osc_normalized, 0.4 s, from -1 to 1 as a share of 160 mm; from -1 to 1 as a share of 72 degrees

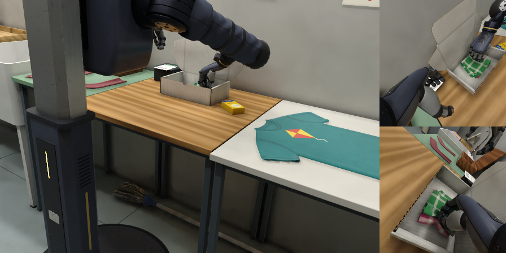R 585 -54 37, 0 0 -100, 3 100 0, 0, tips 16 49 122, 21 61 125, 4 56 124, -13 55 121, -28 56 109. L 550 214 196, -21 -18 -96, -93 35 14, 66, tips 15 -6 124, 21 -87 125, 4 -87 125, -12 -88 122, -28 -90 109. Base. Camera -635 -730 445, 79 48 -39, 54 -84 6

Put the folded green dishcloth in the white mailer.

[0.000, -0.002, -0.003, 0.000, 0.000, 0.000, 0.80, -0.041, -0.249, 0.104, 0.000, 0.155, 0.042, -0.004, 0.069, 0.025, 0.009, 0.045, -0.003, 0.000, 0.043, 0.000, 0.000, 0.000, 0.000, 0.000, 0.000, 0.000, -0.39, 0.000, 0.000, 0.000, 0.000, 0.000, 0.000, 0.000, 0.000, 0.000, 0.000, 0.000, 0.000, 0.000, 0.000, 0.000, 0.000, 0.000, 0.000]
